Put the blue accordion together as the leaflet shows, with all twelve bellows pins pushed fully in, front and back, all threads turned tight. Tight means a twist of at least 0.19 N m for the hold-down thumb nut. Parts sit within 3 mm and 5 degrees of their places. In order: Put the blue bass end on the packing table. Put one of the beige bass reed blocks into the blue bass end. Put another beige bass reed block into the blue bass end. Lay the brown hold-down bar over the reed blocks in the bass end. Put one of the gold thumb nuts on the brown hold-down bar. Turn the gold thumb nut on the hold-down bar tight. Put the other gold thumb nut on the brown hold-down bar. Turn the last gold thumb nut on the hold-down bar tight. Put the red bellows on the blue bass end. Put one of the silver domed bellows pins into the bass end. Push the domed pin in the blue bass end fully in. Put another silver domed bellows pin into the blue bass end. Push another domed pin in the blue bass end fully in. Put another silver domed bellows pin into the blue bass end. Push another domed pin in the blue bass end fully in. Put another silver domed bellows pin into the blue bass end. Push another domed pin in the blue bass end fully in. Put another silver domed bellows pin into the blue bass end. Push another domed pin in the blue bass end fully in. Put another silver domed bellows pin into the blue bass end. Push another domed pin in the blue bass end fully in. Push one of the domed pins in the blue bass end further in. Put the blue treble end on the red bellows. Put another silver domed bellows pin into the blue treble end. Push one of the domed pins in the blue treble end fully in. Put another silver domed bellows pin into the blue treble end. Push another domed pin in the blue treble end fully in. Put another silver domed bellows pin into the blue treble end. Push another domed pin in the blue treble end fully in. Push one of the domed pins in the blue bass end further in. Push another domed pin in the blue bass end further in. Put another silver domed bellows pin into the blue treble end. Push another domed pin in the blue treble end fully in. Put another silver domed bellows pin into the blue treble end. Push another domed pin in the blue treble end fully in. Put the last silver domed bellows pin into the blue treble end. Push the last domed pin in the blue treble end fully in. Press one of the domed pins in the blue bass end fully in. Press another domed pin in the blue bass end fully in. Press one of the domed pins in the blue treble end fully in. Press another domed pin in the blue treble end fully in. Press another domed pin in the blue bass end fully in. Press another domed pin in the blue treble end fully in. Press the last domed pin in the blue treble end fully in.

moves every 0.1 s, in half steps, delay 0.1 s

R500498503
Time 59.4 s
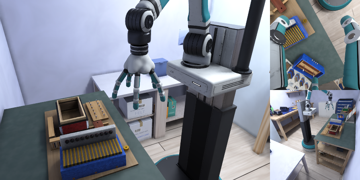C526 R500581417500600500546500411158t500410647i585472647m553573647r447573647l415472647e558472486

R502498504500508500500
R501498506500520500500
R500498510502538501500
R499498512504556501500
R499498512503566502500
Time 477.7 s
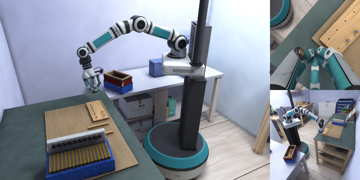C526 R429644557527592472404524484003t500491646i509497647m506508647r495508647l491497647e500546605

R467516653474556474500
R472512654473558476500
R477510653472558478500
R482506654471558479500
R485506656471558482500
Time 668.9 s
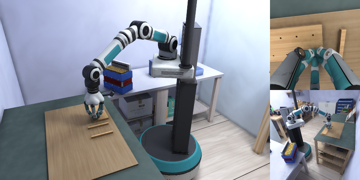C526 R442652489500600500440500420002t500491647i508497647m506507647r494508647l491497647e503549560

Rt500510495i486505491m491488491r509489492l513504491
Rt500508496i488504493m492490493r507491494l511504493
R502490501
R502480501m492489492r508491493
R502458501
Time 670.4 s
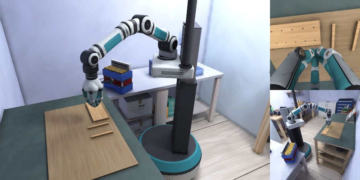C526 R442633489500600500440500420003t500491647i509497647m506508648r494508647l490497647e506541563

B481490500
B471484500
B462479500
B455475501
B449472501
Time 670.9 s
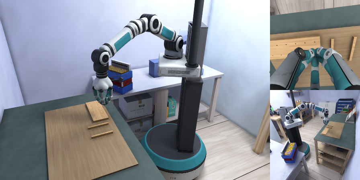C526 R459633495500600500440500420003t500491647i509497647m506508648r494508647l490497647e524541570

B445470501
B442468500
B441468500
B441468501
Ri487504492m491490492l511503493 B444469501
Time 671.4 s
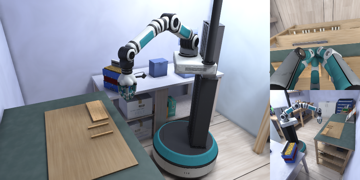C526 R489633506500600500441500420003t500491647i509497647m506508648r494508647l490497647e550541580

B448471501
B454475500
B462479500
B470484500
B479489501
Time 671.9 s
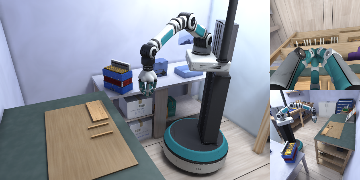C526 R517633517500600500441500419003t500491647i509497647m505508648r494508647l490496647e581542591

B489494500
hold
hold
hold
hold
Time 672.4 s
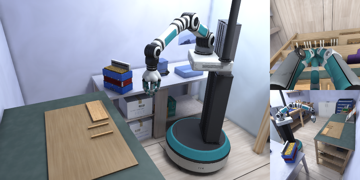C526 R519633518500600500441500419003t500491647i509497647m505508648r494508647l490496647e583542592

hold
hold
hold
R489504526500506497500
R472510556500514493500
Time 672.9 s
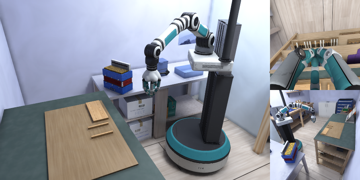C526 R519633519501600500440501420003t500491647i509497647m505508648r494508647l490496647e583541593

R454518595498524489500
R445524623498530486500
R445526640499534484500
R451526644498536482500
R461526649497540483500
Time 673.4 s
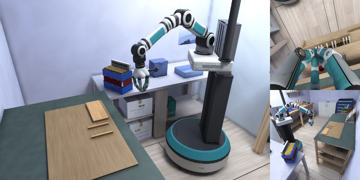C526 R506640551514599497421509440003t500491647i509497647m505508648r494508647l490496647e573537608

R468528652497542483500
R477526653496542482500
R486526654494544481500
R496526654492548480500
R505524656491550481500
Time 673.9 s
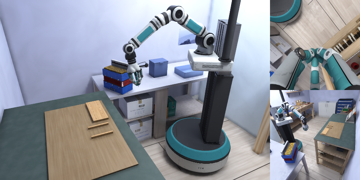C526 R501647587525596485406520471003t500491647i509497647m505508648r494508647l490496647e567533625

R514524657489552480500
R522524655488556479500
R527524652485560480500
R532522648482562480500
R537522641479566481500t500509495i487503492m492490493r508492494l511505493
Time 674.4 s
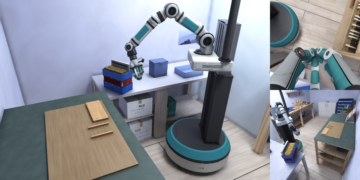C526 R506654627527587458409537517003t500491647i509497647m505508648r494508647l490496647e564530650

R535522633477568481500
R530520624476568483500
R521518618474566484500i486503491m491489492r508491493l512504493
R512518614471566489500t500510494i485503490m490488491r508490492l513504492
R501518613469568492500t500510494i484504489m489487490r509488491l514504491
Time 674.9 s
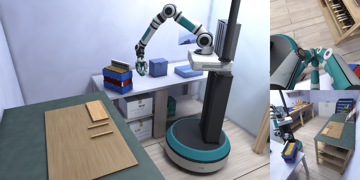C526 R512659660504570429440559554003t500491647i509497647m506508648r494509647l490497647e567533678

R488522614465566497500t500511493i483504488m489486489r510487490l516505490
R473524618463564501500
R458528625461562509500
R448530622462558515500i483504489
R442532599467548518500
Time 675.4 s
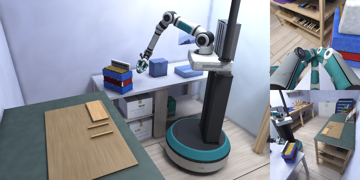C526 R503666695453539421475580555003t500491646i509498647m505508648r494508647l491497647e573555708

R440528563474536519500
R453520521486522512500
R467512491495510507500
R483504483
hold
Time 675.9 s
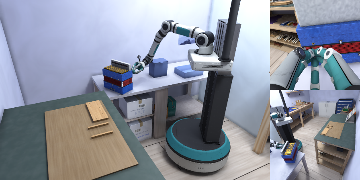C526 R492670703436524427476584549003t500491646i508497647m506508648r494508647l491497647e571569712

hold
hold
hold
hold
R501498496
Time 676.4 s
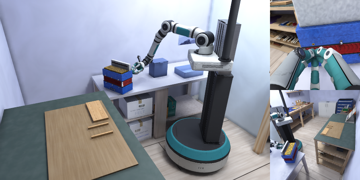C526 R492670702436525427476584549003t500491646i508498647m505508648r494508647l491497647e571568711

R499498494
R501498496
hold
hold
R498500489
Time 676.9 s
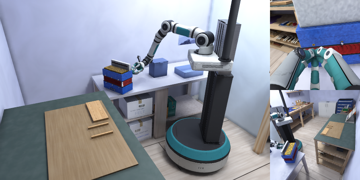C526 R491670702436525427476584549003t500491646i508497647m505508648r494508647l491497647e571568711

R495502479
R496500482
Rt500511494m488486488r511488490
hold
hold
